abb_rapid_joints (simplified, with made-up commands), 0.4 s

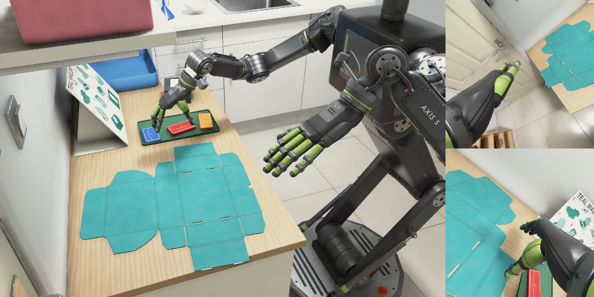R joints 49 28 -34 88 31 -83 31, 608 -208 938, 0 3 -100, 100 -1 0, 96, tips 15 -12 123, 21 106 124, 4 106 125, -13 107 122, -28 104 102. L joints 54 68 -18 126 73 -103 41, 410 324 1126, 0 0 -100, -100 0 0, 29, tips 56 -104 74, 27 -143 97, 4 -153 102, -18 -145 97, -39 -122 87. Torso joints 437. Base. Camera 745 836 1589, -22 -78 -59, -96 30 -3
T_ROB_R: MoveAbsJ [48.8,28.4,-34.4,88.5,31.2,-82.8,30.6], v10, fine, tool0;
T_ROB_R: g_MoveTo 96.0;
T_ROB_R: Set_thumb [15.0,-12.1,123.1];
T_ROB_R: Set_index [21.1,105.7,124.2];
T_ROB_R: Set_middle [3.9,106.4,125.3];
T_ROB_R: Set_ring [-12.6,106.7,121.6];
T_ROB_R: Set_little [-28.2,104.4,102.2];
T_ROB_L: MoveAbsJ [54.3,67.6,-18.0,125.5,72.7,-102.6,40.5], v10, fine, tool0;
T_ROB_L: g_MoveTo 29.3;
T_ROB_L: Set_thumb [56.0,-103.8,74.5];
T_ROB_L: Set_index [27.0,-143.0,96.6];
T_ROB_L: Set_middle [4.2,-153.2,102.0];
T_ROB_L: Set_ring [-17.7,-144.7,97.2];
T_ROB_L: Set_little [-39.4,-122.0,86.7];
Set_torso [436.7];
Set_base [0.0,0.0,0.0];

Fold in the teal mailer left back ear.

T_ROB_R: MoveAbsJ [50.3,28.4,-33.9,87.8,32.6,-92.4,32.0], v80, fine, tool0;
T_ROB_R: Set_thumb [14.9,-12.0,123.1];
T_ROB_R: Set_index [21.1,105.6,124.2];
T_ROB_R: Set_middle [3.9,106.3,125.3];
T_ROB_R: Set_little [-28.2,104.3,102.2];
T_ROB_L: g_MoveTo 29.5;
T_ROB_L: Set_thumb [55.8,-103.9,74.5];
T_ROB_L: Set_index [27.0,-143.0,96.5];
T_ROB_L: Set_middle [4.8,-152.9,102.2];
T_ROB_L: Set_ring [-17.5,-144.6,97.8];
T_ROB_L: Set_little [-39.8,-123.9,83.8];
Set_base [0.0,-0.2,0.0];
